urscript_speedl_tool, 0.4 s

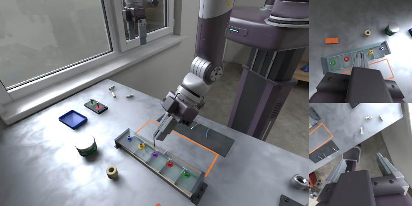R -83 193 750, -1 100 0, -52 0 85, 94. L 0 357 338, -57 77 -28, -45 0 90, 3. Camera 484, -3 58 81, 100 4 0

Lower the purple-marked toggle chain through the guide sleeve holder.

speedl(in_tool([0.000, 0.000, 0.000, 0.00, 0.00, 0.00]), a=5) # right
rq_move(0) # right
speedl(in_tool([0.000, 0.000, 0.000, 0.00, 0.00, 0.00]), a=5) # left
rq_move(239) # left
